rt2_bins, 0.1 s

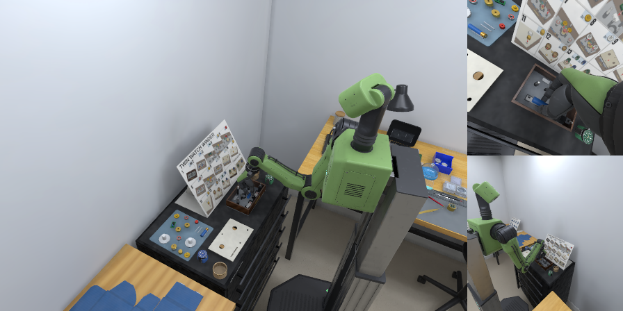R 431 -168 967, -41 13 -90, 87 -25 -43, 2, tips 15 35 124, 16 58 126, 6 45 63, -11 43 56. Base. Camera 236 908 2147, 19 -73 -66, -96 -27 2

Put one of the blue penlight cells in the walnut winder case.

0 129 130 122 128 128 129 255 128 128 128 128 128 128 128 128 128 128 128 128 128 128 128
